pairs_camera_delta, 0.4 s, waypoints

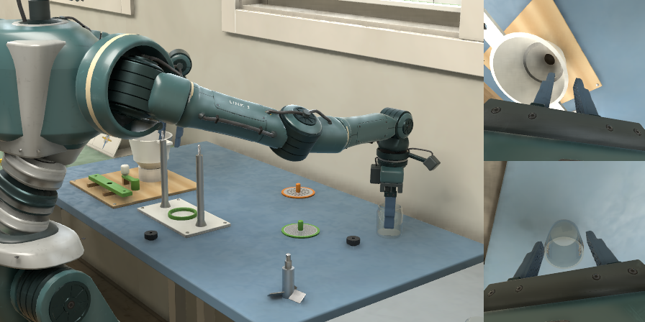R 321 121 1754, 0 96 29, -18 28 -94, 70. L -188 -53 2100, -14 94 31, 97 20 -15, 32. Base. Camera 658, -1 -96 -28

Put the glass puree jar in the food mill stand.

R: position x=+0 y=-2 z=-1 rotation rx=+0.2 ry=-0.1 rz=+0.0 grip=-19 | L: position x=+0 y=+0 z=-1 rotation rx=+0.0 ry=+0.6 rz=+0.1 | base forward=+0 left=+0 turn_left=+0.0
